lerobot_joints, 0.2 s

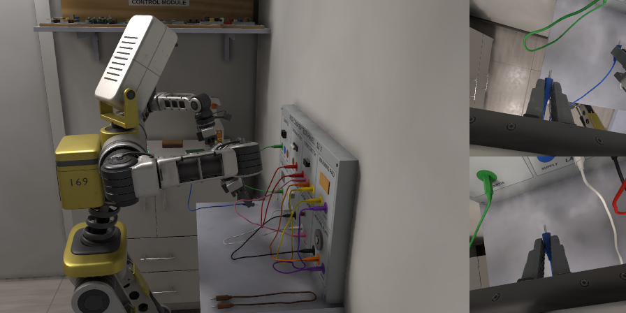R joints 95 0 -105 98 -119 79 -66, 439 81 79, 52 2 -86, -12 -99 -10, 11. L joints 116 79 -103 131 95 -82 46, 363 272 179, 25 -13 -96, -12 -99 10, 11. Torso joints 421. Base. Camera 93 -1163 685, 22 92 -32, 97 -23 1
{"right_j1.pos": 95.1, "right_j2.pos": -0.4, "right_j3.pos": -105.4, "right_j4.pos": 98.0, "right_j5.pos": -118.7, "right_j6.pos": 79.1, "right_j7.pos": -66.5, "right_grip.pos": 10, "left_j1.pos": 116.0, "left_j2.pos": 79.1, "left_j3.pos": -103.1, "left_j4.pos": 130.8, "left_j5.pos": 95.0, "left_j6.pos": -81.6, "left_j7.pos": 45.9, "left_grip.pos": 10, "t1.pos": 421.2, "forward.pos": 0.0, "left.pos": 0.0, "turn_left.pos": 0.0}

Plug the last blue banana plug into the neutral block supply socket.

{"right_j1.pos": 96.5, "right_j2.pos": 3.8, "right_j3.pos": -104.4, "right_j4.pos": 101.3, "right_j5.pos": -121.1, "right_j6.pos": 76.9, "right_j7.pos": -65.3, "right_grip.pos": 0, "left_j1.pos": 123.3, "left_j2.pos": 77.1, "left_j3.pos": -100.8, "left_j4.pos": 130.9, "left_j5.pos": 102.6, "left_j6.pos": -82.0, "left_j7.pos": 49.8, "left_grip.pos": 0, "t1.pos": 421.5, "forward.pos": 0.0, "left.pos": 0.1, "turn_left.pos": 0.0}
